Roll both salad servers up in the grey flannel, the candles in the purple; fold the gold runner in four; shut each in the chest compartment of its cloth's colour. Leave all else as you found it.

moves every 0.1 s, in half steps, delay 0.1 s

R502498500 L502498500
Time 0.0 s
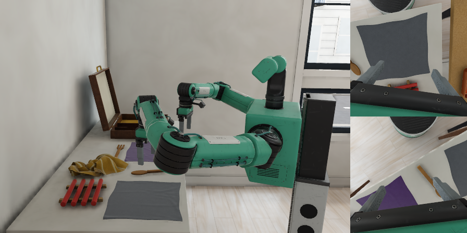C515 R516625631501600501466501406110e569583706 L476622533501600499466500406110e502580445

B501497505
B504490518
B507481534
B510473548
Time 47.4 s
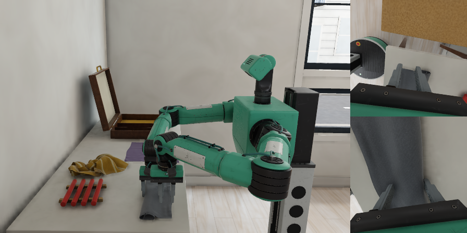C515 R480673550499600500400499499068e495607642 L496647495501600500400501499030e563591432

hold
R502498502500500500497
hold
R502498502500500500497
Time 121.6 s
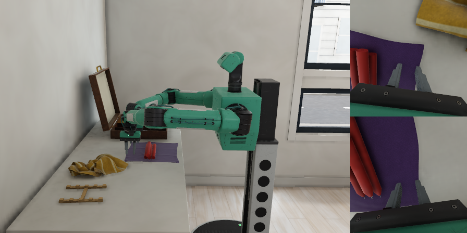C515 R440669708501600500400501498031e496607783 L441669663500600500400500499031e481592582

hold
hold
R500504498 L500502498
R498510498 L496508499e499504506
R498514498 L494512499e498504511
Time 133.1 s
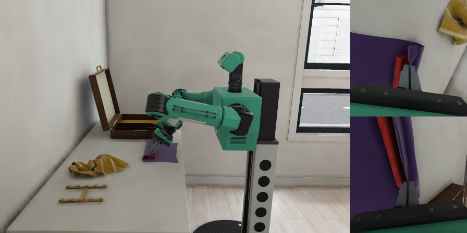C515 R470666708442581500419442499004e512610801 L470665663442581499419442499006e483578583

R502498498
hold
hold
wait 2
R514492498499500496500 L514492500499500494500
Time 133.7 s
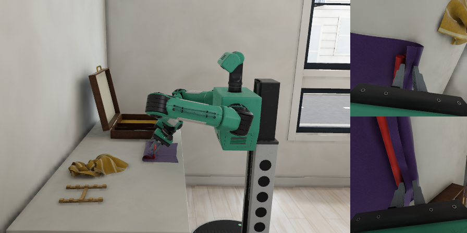C515 R470666708442581500419442499018e512610801 L470665663441581499419441499018e483578583

R526488498500498490504 L526488500500500488504
R536486498499498482500 L538486498501500482500
R542488497500500476503 L546488499500500476503
R546490497500500474500 L547490501500500472500
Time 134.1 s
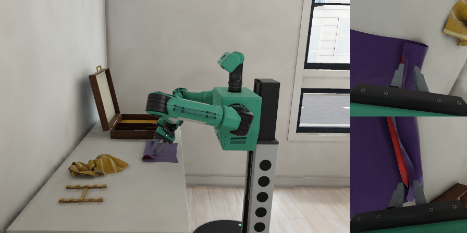C515 R476663709450587499413450498025e513608801 L477663663451587499413451499025e484577582

R548492498500500472503 L547492501502500471503
R549494500501500469500 L546496499502500471500
R548498498501500469500 L548500498501500469500
R548508496501500469500 L549506500501500469500e498516490
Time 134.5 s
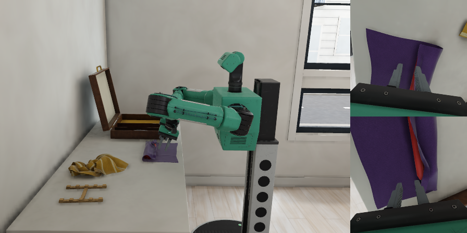C515 R486662709471596499404470498028e513606802 L487662664471596500404471499028e484578579

R546514499501500469500 L546514499501500469500e499518494
R544520499500500472500e497504496 L544520499500500474500e495530497
R538524500501500478500 L538524500501500478500e495532493
R530522499501500482500 L530522499501500482500
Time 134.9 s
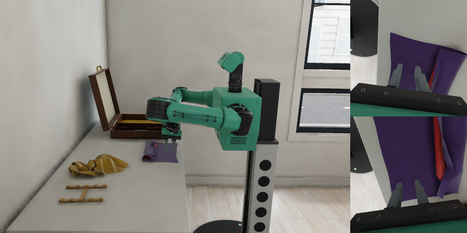C515 R496666709492600500400492498028e512606801 L497665664492600500400492499028e484582577

R522516499500500486500 L522516499500500486500
R512508498 L514508498
hold
hold
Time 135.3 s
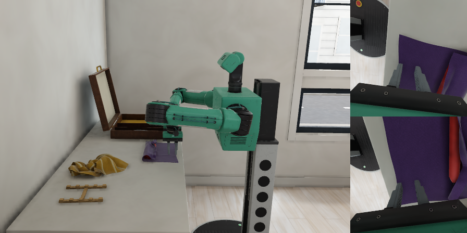C515 R499669709500600500400500498028e512608801 L500669664500600500400500499028e483586577

hold
R506504497 L504506497
R510510498 L506512499
R510514498 L506514499
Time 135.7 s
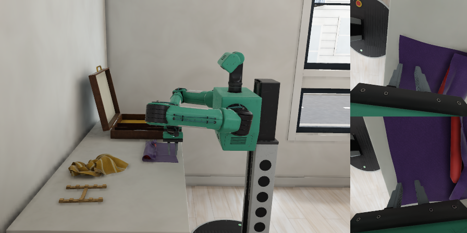C515 R500670709500600500400500498028e512609801 L501670664500600500400500498028e483587577

R508514499 L506514499
R510512496 L508514497
R510510496 L508512497
R506506499
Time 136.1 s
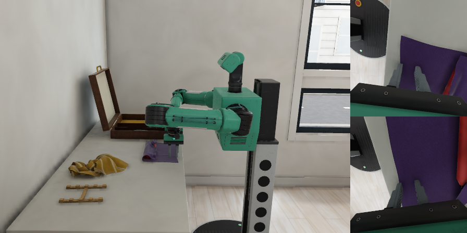C515 R502673709500600500400500498028e513611801 L502673664500600500400500498028e483589578

R504502499 L502502500
hold
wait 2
R502500498 L502500498
R502502500 L502502498
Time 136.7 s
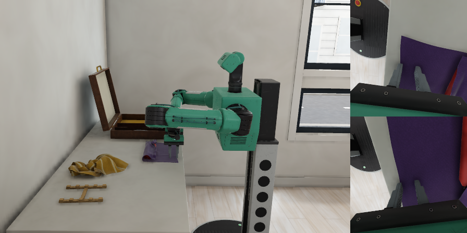C515 R502674709500600500400500498028e513611801 L502674664500600500400500499028e483590578

R502504500 L502504498
R502504498 L502504498
R500504498 L502506498
hold
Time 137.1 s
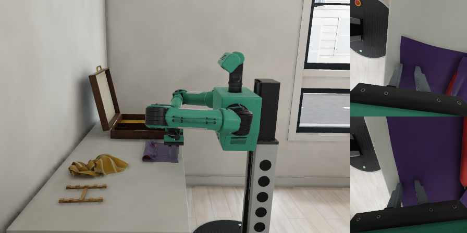C515 R502675709500600500400500498028e513612801 L502674664500600500400500498028e482590578

L500504498
R498504498500500500496 L498504498500500500496
R496504499 L496504499
R494502499500500500493 L496504499500500500494
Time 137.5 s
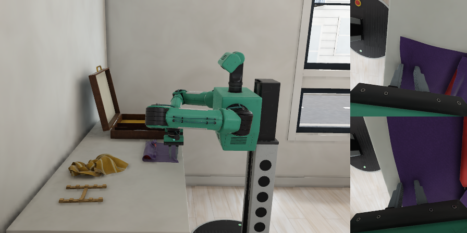C515 R502675709500600500400500498025e513612801 L502674664501600500400500499024e483590578

R494502499 L494504499
R496502499500500502496 L493504497500500502495
R496502499 L495502497
R494504499500500500495 L495504497500500500496
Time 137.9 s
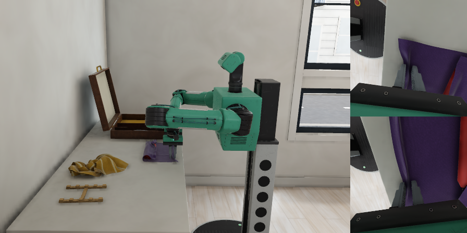C515 R501675709500600500400500498014e512612801 L500674664500600500400500499014e483590577

R492504499 L492504499
R492502499500500500495 L490504500500498500495
R494502499500500502495 L494504499500500502495
hold
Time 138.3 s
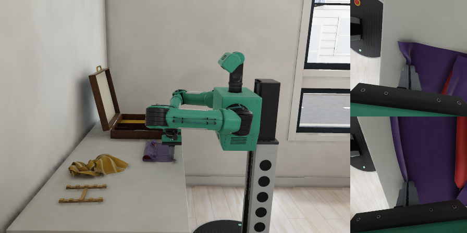C515 R499675709501600500400501498002e512612801 L499674664501600500400501498002e483590577

R502504500
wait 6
R502502500
hold
R502504500
L500502498
hold
L500504498
hold
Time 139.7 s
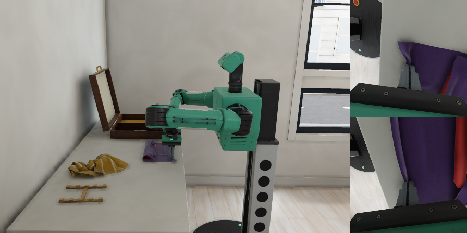C515 R499675709500600500400500498002e512612801 L499674664500600500400500499002e483590577

hold
hold
hold
hold
hold
hold
hold
hold
hold
hold
hold
hold
hold
hold
hold
hold
hold
L502506498
L502504498
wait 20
R498492500501502496500 L498494498499500496500
R492480501501502494500 L493482497499500494500
R488466498501500492500 L488468498501500492500
R484458499500500488500 L486458498500500490500
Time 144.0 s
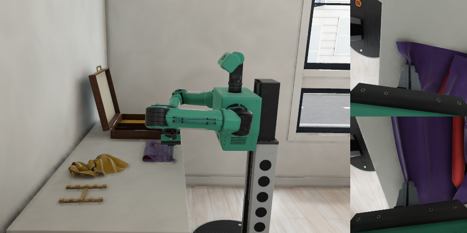C515 R498673709502600500400502499002e512611800 L498673664503600500400503498002e483590576

R480454499500500486500 L481456497500500488500
R475456498500500486500 L475458498500500486500
R471462498502500488500 L471462496500500486500
R469468499502500486500 L469466497500500486500e501496496
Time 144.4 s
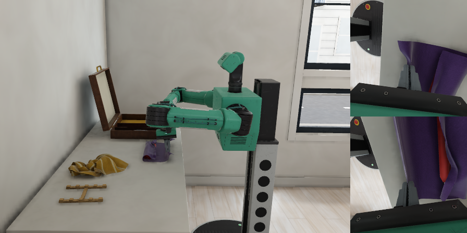C515 R493664709512599500401512499002e510607799 L493663664512599500401512498002e484588573

R467470499499500484500 L465472497501500484500e500500500
R465474499499500484500 L463474498501500484500
R461478498501498482500 L461478498499500482500
R459482498501500482500 L459482496499500482500
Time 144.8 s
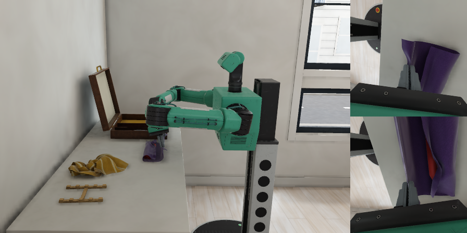C515 R485657709524597500403524499002e506604796 L485657664524597501403524499002e484587572

R459490498501500482500 L459492496501500484500
R457496499501500482500 L459498496499500484500
R457504499499500484500e475502470 L459504496499500482500
R460510500499500484500 L457510497499500482500
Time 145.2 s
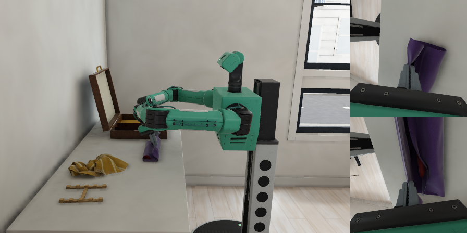C515 R475655708538592501408538499002e501604789 L475655663538593501407538499002e483591575

R460512500501500484500 L459512496499500484500e492524528
R461514498501500484500e472500462 L463514498500500486500e492522528
R467516497500500486500e474490464 L467518497500500488500e493522530
R474516500500498490500e479492469 L473518496500500488500
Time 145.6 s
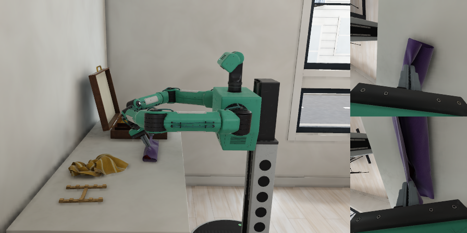C515 R466658708550587500413550499002e495605782 L466657663550587501413550499002e481596580

R480514501501498492500e481500471 L479516497499500492500
R488512500501500494500e486500478 L488512498499500496500
R496506499 L495504497500500498500
hold
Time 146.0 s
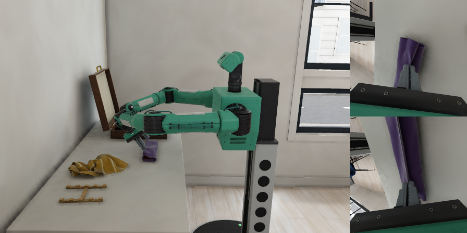C515 R461661708556583501417556499002e492603777 L461661663556583501417556498002e480600585

R502498500 L502498498
hold
hold
hold
R500500500502500498500 L500500498500500498500
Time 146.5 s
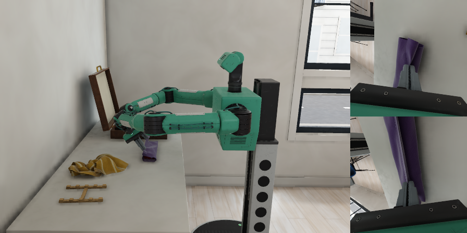C515 R460662708556583501417556499002e492603777 L460661663556583501417556498002e480601585

R496502501 L496500499
R494504499501498496500 L494502499499500496500
R494504499499498494500e486494478 L494504499499502494500
R492506499499500494500e486488478 L491506497
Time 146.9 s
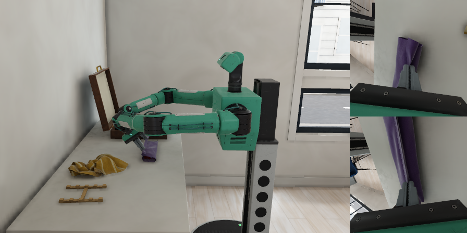C515 R459663708559581501419559499002e491604775 L459662663559581501419559498002e480602587

R492506499e489494481 L491506497499500496500
R494508499502500498500e491502483 L493508497
R494508499 L493510497500500498500
R496508501 L496508499
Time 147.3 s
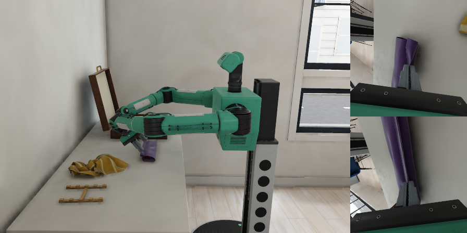C515 R457665708561579501421561499002e489602773 L457664663561579501421561499002e480603590

R498504500 L498504498
hold
hold
hold
R502498500500500498500
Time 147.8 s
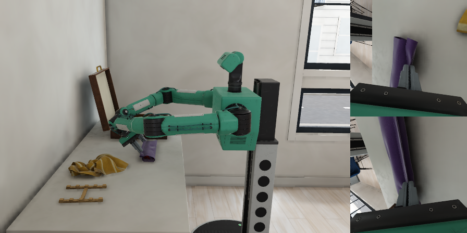C515 R456666708561579501421561499002e489603772 L456665663561579501421561498002e480605591

R502500498 L502502498
R500504498 L499506496
R500508498500498500500 L499508496
R500508498 L500508498
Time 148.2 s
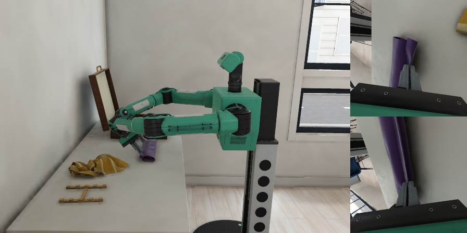C515 R456666708562579501421562499002e489603771 L456666663561579501421561498002e480605591

R500506498 L500506498502500498500
hold
hold
hold
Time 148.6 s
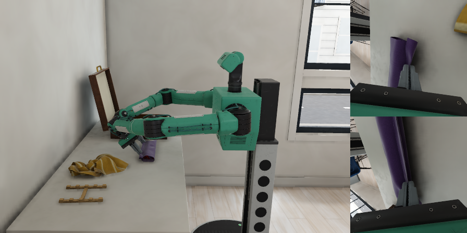C515 R455668708562579501421562498002e488604770 L455667663562578502422562499002e480606591

hold
R502498500500500500518 L502498498500500502518
hold
hold
L504498499
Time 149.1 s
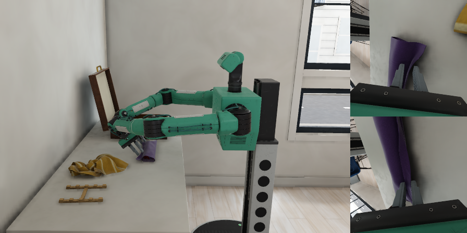C515 R455668708562579501421562498020e488604770 L455667663562579501421562499020e480606591

hold
hold
hold
hold
R488490498501500506500 L488490500499502506500
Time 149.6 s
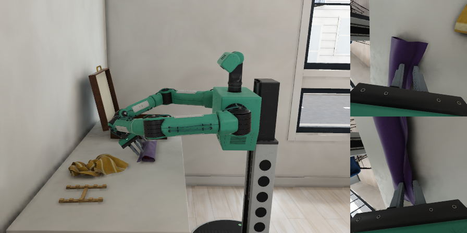C515 R455668708562579501421562498020e488604770 L455667663562579501421562499020e480606591

R475480498500502514515 L475480498498502512504
R479468497499502522500 L477470496499500520500
R491462495500500526527 L486466490500500526504
R496458490501500530500 L491462481499500531500e506450463
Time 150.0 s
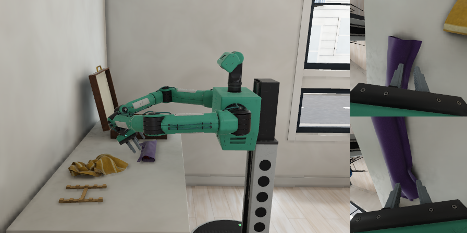C515 R451663708552586501414552499046e489601771 L451663663552585500415552499028e480602591

R498460486500500528512 L494462473499500531500
R497470484498500527500 L495462468500500526500
R497484482500500524509 L495466466500500524500
R505492479499500522500 L496468462499500522500
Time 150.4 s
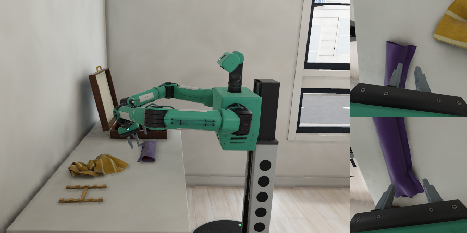C515 R450656705533595500405533499072e492595776 L449655657532595500405532499028e482592581

R514494473499500520509 L502468459501500518500
R521494468501500518500 L505468455501500518500e517470455
R529496465501500518509 L504468451499500518500
R536498460499500518500 L507470444499500516500
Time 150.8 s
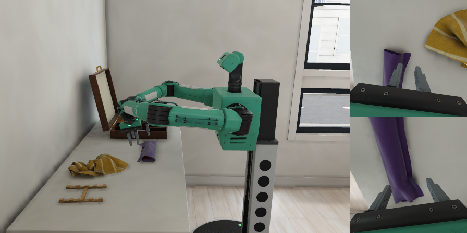C515 R453655699518598500402518498090e493592778 L449649648517598500402517499028e486585569

R540498459499502516506e496484490 L509472442501500516500
R540496459500500514500e494486487 L509476444501500516500
R538496462500500514504 L510480450500500514500
R531498469500500510500 L508486458500500510500
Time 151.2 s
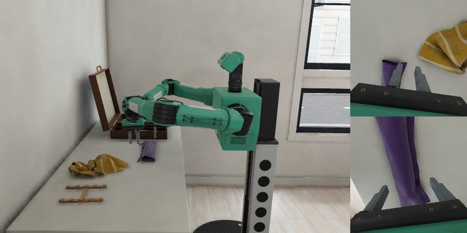C515 R461655690505600500400505498100e493589777 L450643635505600500400505499028e492580556

R525498478499500508500 L505488469499500506500
R515500490 L504494485
R506500497
hold
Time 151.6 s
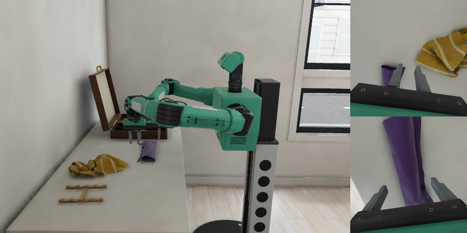C515 R465655686500600500400500499100e492588775 L451641630501600500400501499028e496579549

L502498500
hold
hold
hold
hold
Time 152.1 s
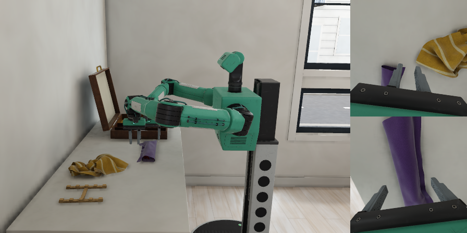C515 R465655686500600500400500498100e492589775 L451641630501600500400501499028e496579549

L502498502
hold
L502498502
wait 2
R502510500500500500497
R504526497500500500493
R504542497
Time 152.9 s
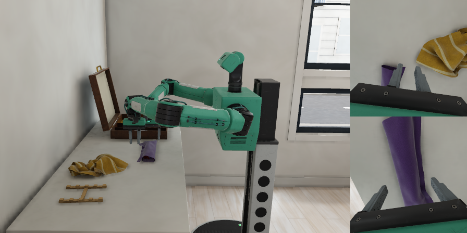C515 R465656686500600500400500498097e492589775 L451641630501600500400501499028e496579549

R504550497500500502495
R502552498
R504552499
R502540500500500500500
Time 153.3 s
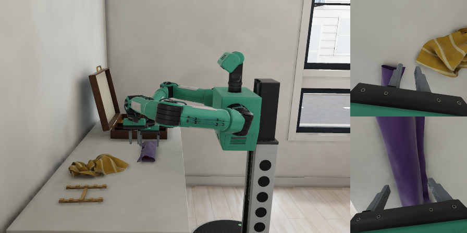C515 R466667685500600500400500498088e490595774 L451641630501600500400501499028e496579549

R502526500
R502510500
R502502500500500500497
hold
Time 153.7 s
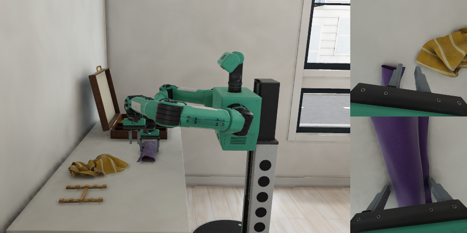C515 R466673685500600500400500498088e490598774 L451641630501600500400501499028e496579549

hold
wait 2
R502498502500500500497
hold
R502498500500500500497
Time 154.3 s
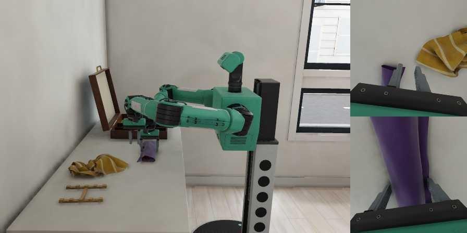C515 R466674685500600500400500498082e490598774 L451641630501600500400501499028e496579549

hold
R502498500500500500497
hold
R502498502500500500497
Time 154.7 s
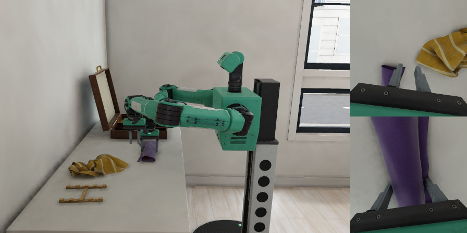C515 R466674685500600500400500498076e490598774 L451641630501600500400501499028e496579549

hold
R502498500500500502497
hold
R502498500500500500497
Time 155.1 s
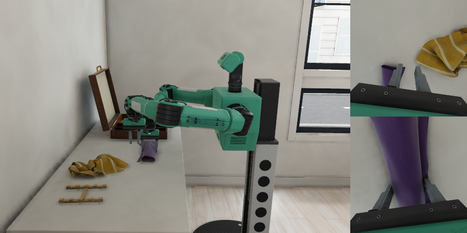C515 R466673685500600500400500498070e490598774 L451641630501600500400501499028e496579549

hold
R500500500500500500497
Re497494494
R502498500500500500497
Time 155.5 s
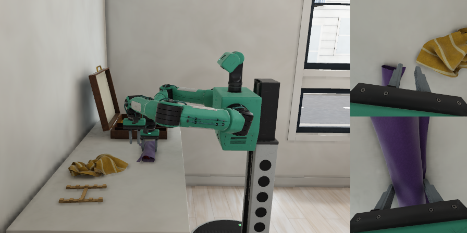C515 R466674685500600500400500498064e490598774 L451641630501600500400501499028e496579549

hold
R502500502500500500497
R502498502
R502498502500500500497
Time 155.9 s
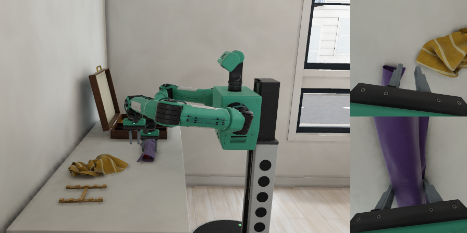C515 R466673685500600500400500498063e490597773 L451641630501600500400501499028e496578549

R502498500500500500497
hold
R502498500500500500497
hold
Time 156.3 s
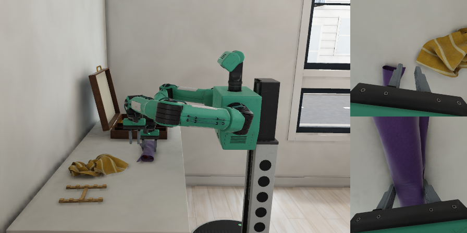C515 R466674685500600500400500498058e490597773 L451641630501600500400501499028e496578549

R502498500500500500497
R502498500500500500496
hold
R500498500500500500505
